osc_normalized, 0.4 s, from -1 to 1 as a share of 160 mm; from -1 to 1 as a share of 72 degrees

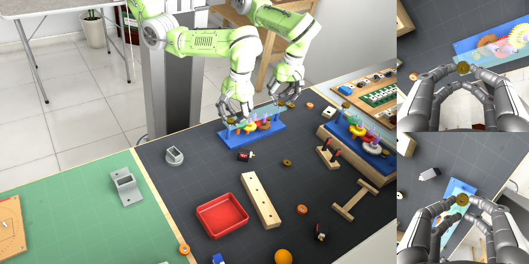R 417 -52 99, -2 5 -100, -89 -46 0, 20, tips 19 -18 147, 18 18 146, -18 10 144, -18 -10 144. L 409 149 99, -4 2 -100, -37 -93 0, 19, tips 18 18 146, 18 -17 146, -18 -7 142, -18 5 142. Base. Camera 952 -526 688, -61 39 -69, 50 87 6

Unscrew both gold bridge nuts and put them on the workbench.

[-0.028, -0.025, 0.006, -0.001, -0.001, 0.278, 0.62, 0.002, -0.047, 0.012, 0.000, 0.044, 0.010, 0.000, 0.006, -0.003, 0.000, -0.006, -0.003, -0.007, -0.038, 0.008, 0.001, 0.001, 0.275, 0.63, -0.001, 0.073, 0.021, 0.000, -0.108, 0.035, 0.000, -0.047, 0.014, 0.000, 0.046, 0.015, 0.000, 0.000, 0.000]
